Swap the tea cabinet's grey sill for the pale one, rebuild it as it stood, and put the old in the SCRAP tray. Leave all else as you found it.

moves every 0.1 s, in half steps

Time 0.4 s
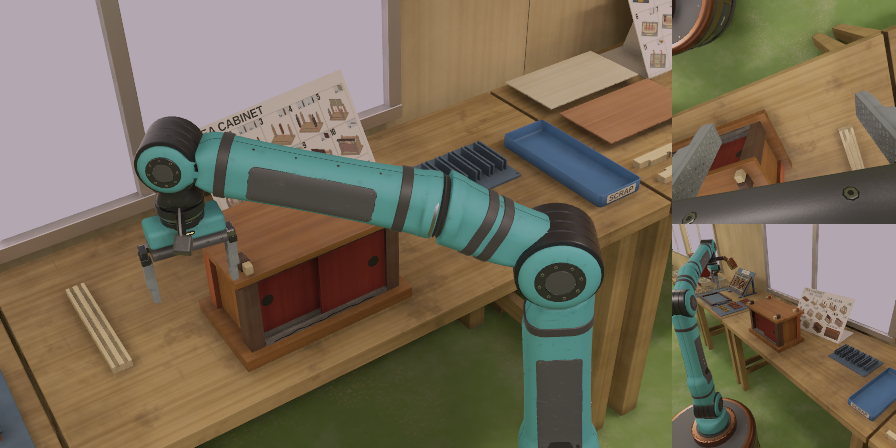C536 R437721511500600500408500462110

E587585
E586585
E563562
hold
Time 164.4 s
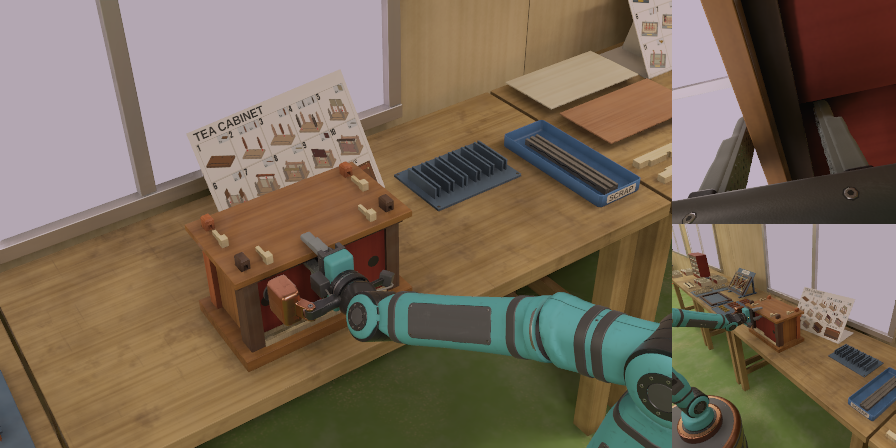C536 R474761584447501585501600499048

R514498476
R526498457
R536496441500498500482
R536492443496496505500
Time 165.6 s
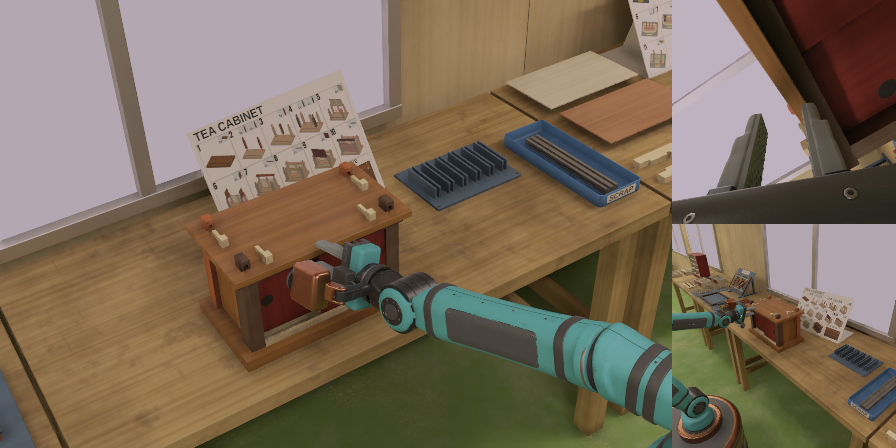C536 R481754571434514574483593467030

R491472491454502510500
R489474490453506509500
R487476490453508508500
R485478491453510507500
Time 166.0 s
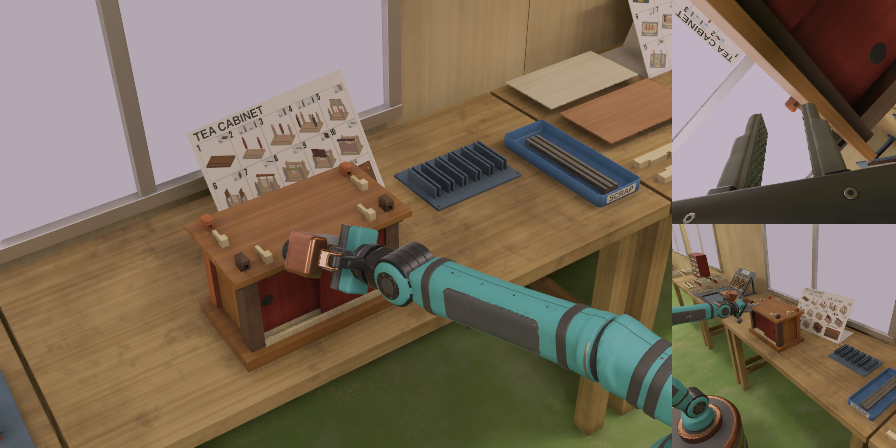C536 R479750569435531569477579443030

R484480492452510504500
R481482490454512503500
R479484491453512501500
R479486491455514500500
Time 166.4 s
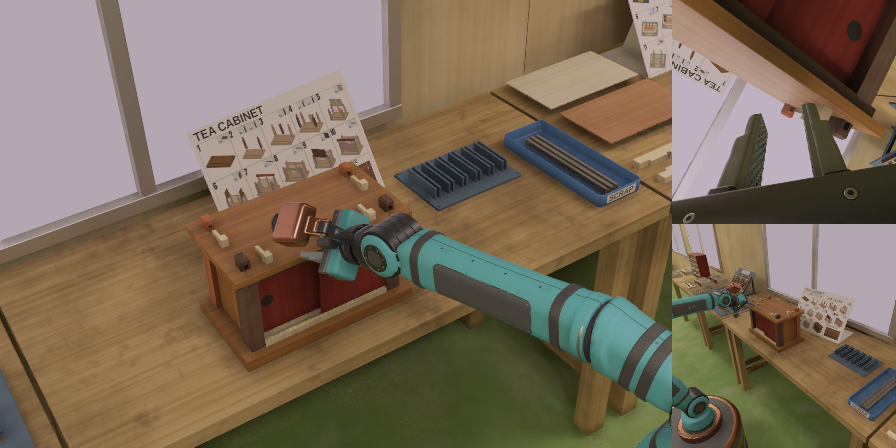C536 R476747568438548563470560425030

R480486493454516499500
R479488491454518499500
R477488492455520497500
R477490492456520495500
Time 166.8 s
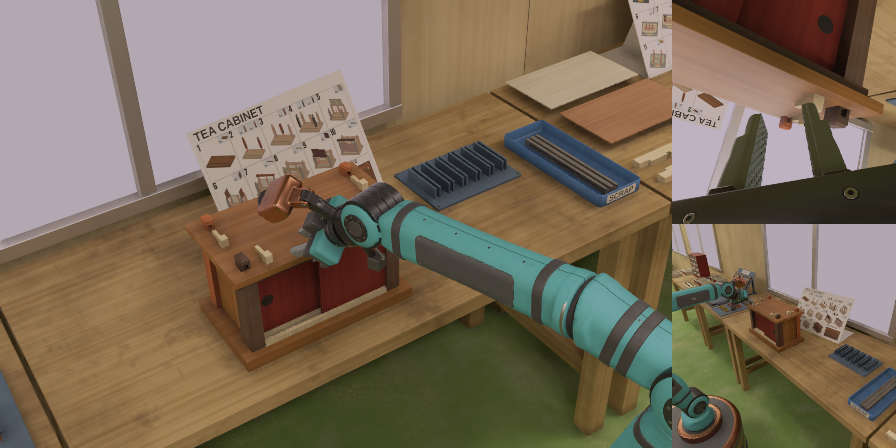C536 R473745567444562555464541416030

R478492495457522493500
R479494497458522491500
R479494497459524489500
R478496496460524487500
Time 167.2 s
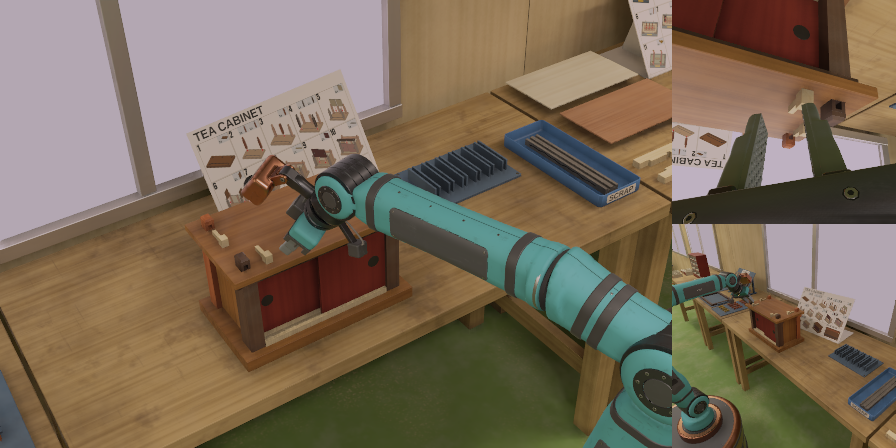C536 R468744567455579542452518414030

R479498496461526487500
R479498496463526485500
R480500499463528483500
R481500501465528481500
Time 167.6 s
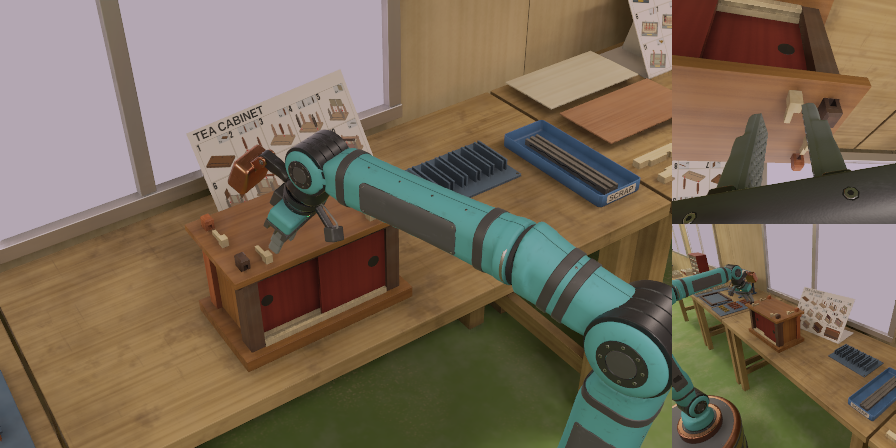C536 R465744566466589530442505419030

R481504502467530480500
R481504502469530479500
R481504503470530479500
R483506503472530477500
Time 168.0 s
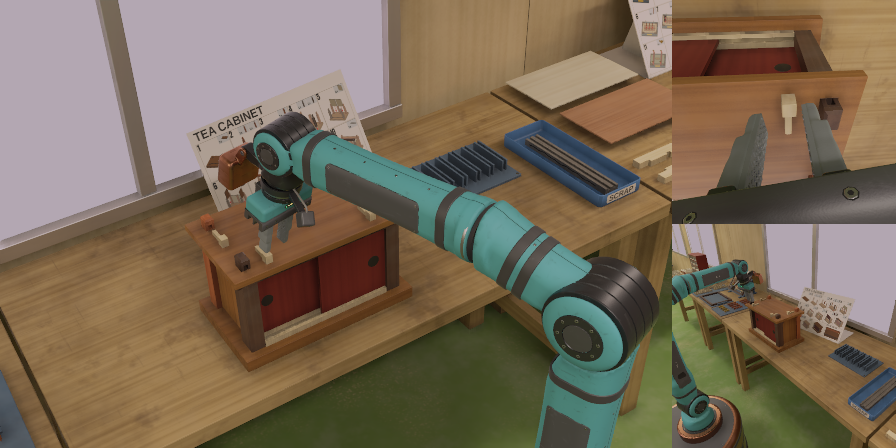C536 R461745567483597515427498432030

R486506503474530476500
R487506503477526478500
R492504504483520482500
R496502502488512489500
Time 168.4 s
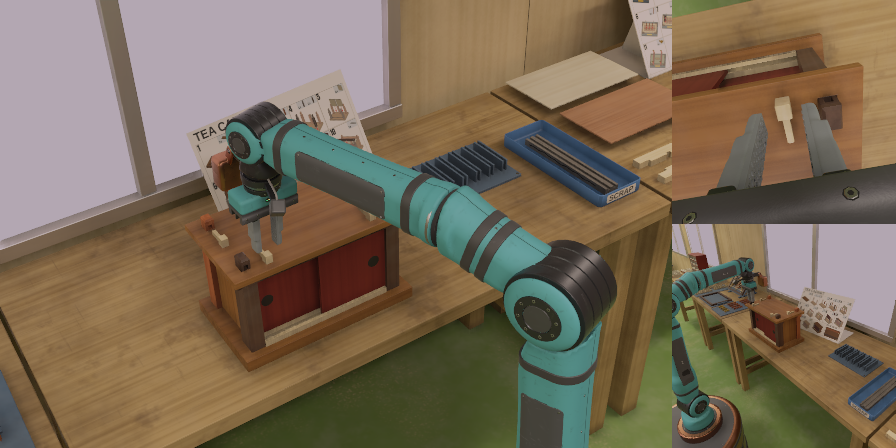C536 R458747568497600502416499445030

R500498500
hold
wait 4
R504498498
R506498499
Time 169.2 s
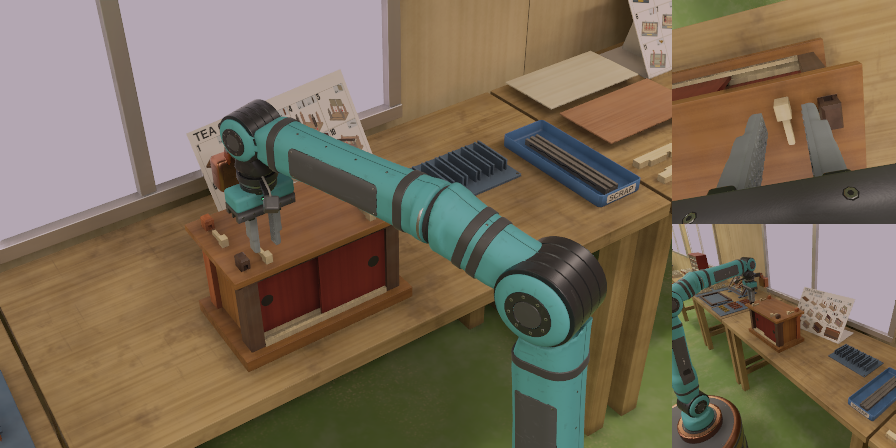C536 R458747568500600500415500447030

hold
hold
hold
R503514499
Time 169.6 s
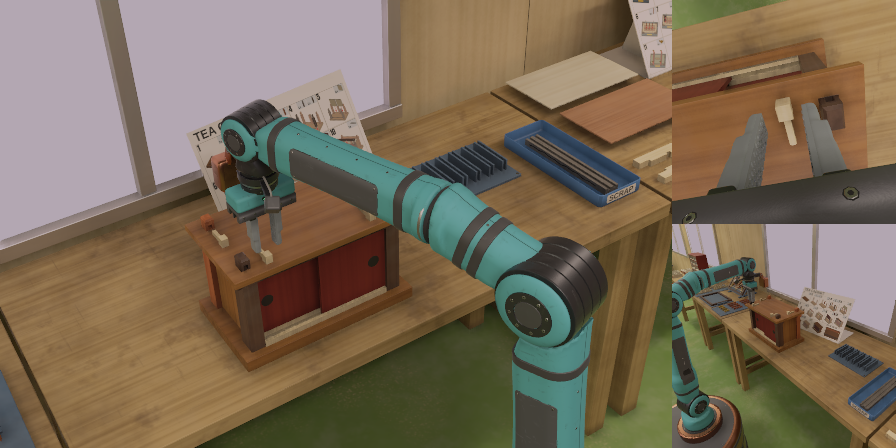C536 R458747568500600500415500447030

R503532499
R502546501
R502546501
R503530499
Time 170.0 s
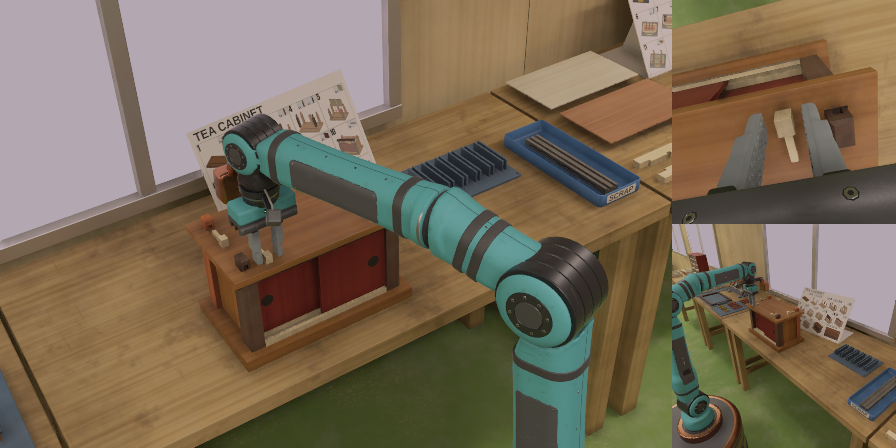C536 R458755568500600500415500447030

R503514499
hold
R503498499500500500470
hold
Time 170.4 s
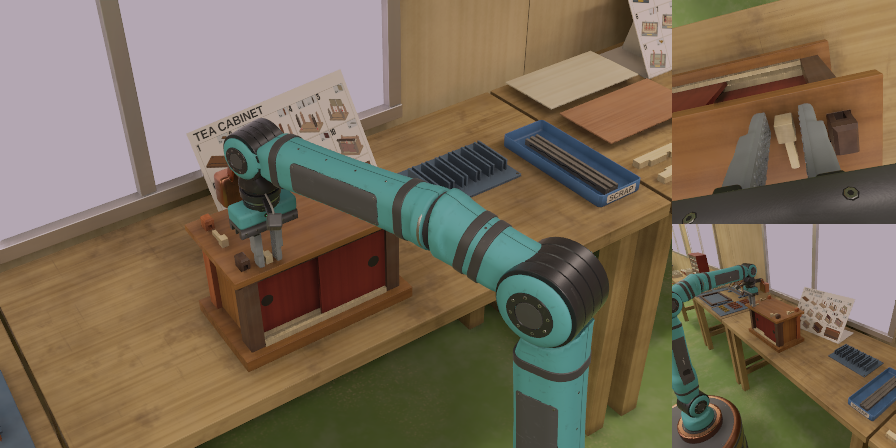C536 R458756568500600500415500447014

hold
hold
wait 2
R507494485
R514492471
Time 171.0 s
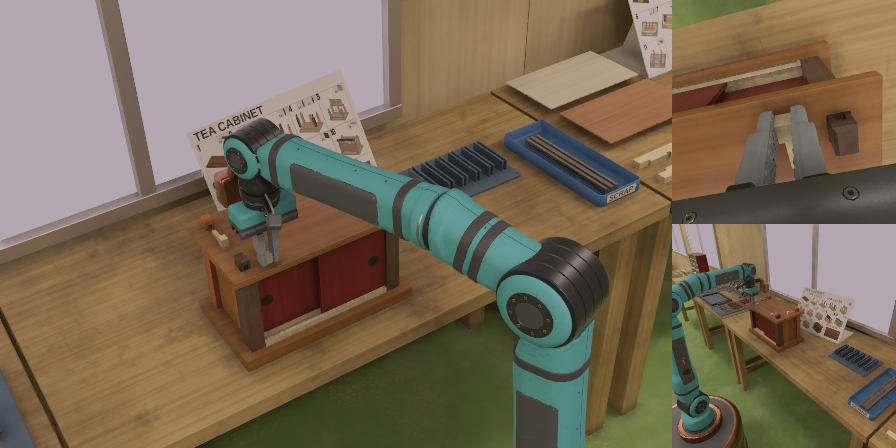C536 R459756567500600500415500447013

R517492447
R514494431
R500496425500502500500
R485498429
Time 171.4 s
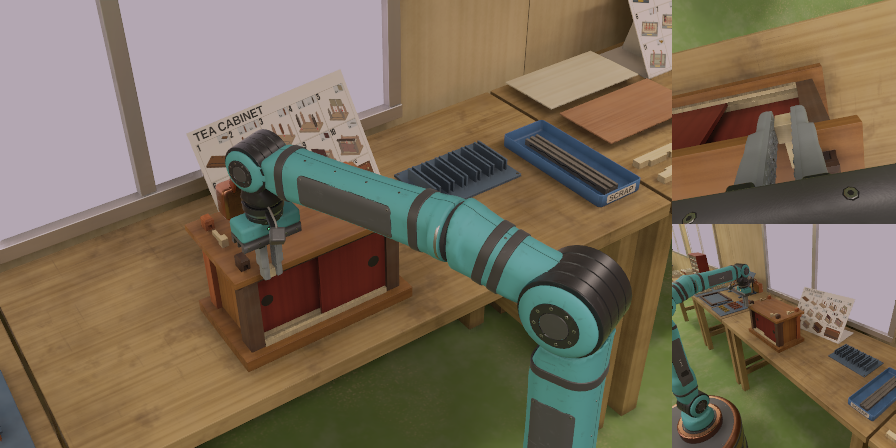C536 R460755556500600500415500448013

R475502454
R474504477
R484502492
R494500499
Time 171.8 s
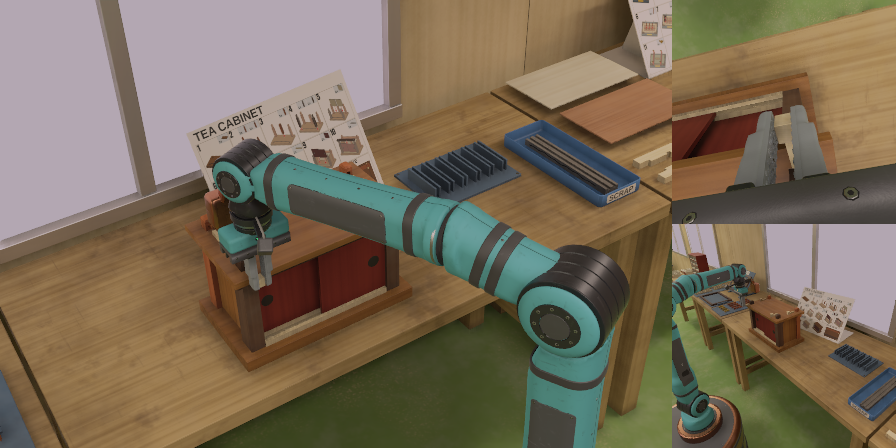C536 R456756552500600500415500448013

hold
hold
R499498506
R493498515
R484498526
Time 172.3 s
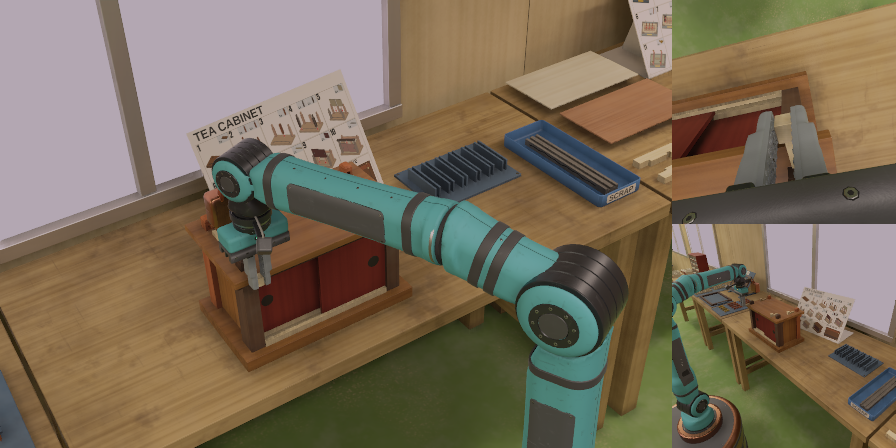C536 R455756553500600500415500448013

R480498532
R479498534
R482498533
R486498527
